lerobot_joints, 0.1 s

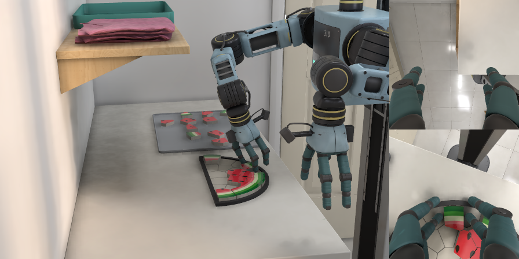R joints 77 12 -100 97 -87 88 154, 310 2 30, -31 -13 -94, -36 93 -1, 50, tips 19 -33 131, 19 33 131, -19 30 133, -19 -30 133. L joints 108 117 -100 124 -93 99 -82, 282 480 162, 0 0 -100, 0 -100 0, 112, tips 19 66 131, 19 -66 131, -19 -66 131, -19 66 131. Torso joints 633. Base. Camera 637 1388 602, -11 -94 -32, -99 12 -2
{"right_j1.pos": 76.7, "right_j2.pos": 12.1, "right_j3.pos": -100.2, "right_j4.pos": 96.7, "right_j5.pos": -86.8, "right_j6.pos": 87.6, "right_j7.pos": 153.9, "right_grip.pos": 45, "right_thumb_x.pos": 18.6, "right_thumb_y.pos": -33.2, "right_thumb_z.pos": 131.3, "right_index_x.pos": 18.6, "right_index_y.pos": 32.8, "right_index_z.pos": 130.7, "right_middle_x.pos": -18.6, "right_middle_y.pos": 30.0, "right_middle_z.pos": 133.3, "right_ring_x.pos": -18.6, "right_ring_y.pos": -30.4, "right_ring_z.pos": 133.1, "left_j1.pos": 107.8, "left_j2.pos": 116.6, "left_j3.pos": -100.2, "left_j4.pos": 124.3, "left_j5.pos": -93.3, "left_j6.pos": 99.2, "left_j7.pos": -81.7, "left_grip.pos": 100, "left_thumb_x.pos": 18.6, "left_thumb_y.pos": 66.1, "left_thumb_z.pos": 131.0, "left_index_x.pos": 18.6, "left_index_y.pos": -66.1, "left_index_z.pos": 131.0, "left_middle_x.pos": -18.6, "left_middle_y.pos": -66.1, "left_middle_z.pos": 131.0, "left_ring_x.pos": -18.6, "left_ring_y.pos": 66.1, "left_ring_z.pos": 131.0, "t1.pos": 632.8, "forward.pos": 0.0, "left.pos": 0.0, "turn_left.pos": 0.0}

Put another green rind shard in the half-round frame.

{"right_j1.pos": 77.2, "right_j2.pos": 12.3, "right_j3.pos": -99.9, "right_j4.pos": 97.0, "right_j5.pos": -86.4, "right_j6.pos": 88.0, "right_j7.pos": 154.0, "right_grip.pos": 45, "right_thumb_x.pos": 18.6, "right_thumb_y.pos": -34.2, "right_thumb_z.pos": 131.3, "right_index_x.pos": 18.6, "right_index_y.pos": 34.8, "right_index_z.pos": 130.7, "right_middle_x.pos": -18.6, "right_middle_y.pos": 36.9, "right_middle_z.pos": 131.3, "right_ring_x.pos": -18.6, "right_ring_y.pos": -36.4, "right_ring_z.pos": 131.1, "left_j1.pos": 107.8, "left_j2.pos": 116.6, "left_j3.pos": -100.2, "left_j4.pos": 124.4, "left_j5.pos": -93.3, "left_j6.pos": 99.2, "left_j7.pos": -81.8, "left_grip.pos": 100, "left_thumb_x.pos": 18.6, "left_thumb_y.pos": 66.1, "left_thumb_z.pos": 131.0, "left_index_x.pos": 18.6, "left_index_y.pos": -66.1, "left_index_z.pos": 131.0, "left_middle_x.pos": -18.6, "left_middle_y.pos": -66.1, "left_middle_z.pos": 131.0, "left_ring_x.pos": -18.6, "left_ring_y.pos": 66.1, "left_ring_z.pos": 131.0, "t1.pos": 632.8, "forward.pos": 0.0, "left.pos": 0.0, "turn_left.pos": 0.0}
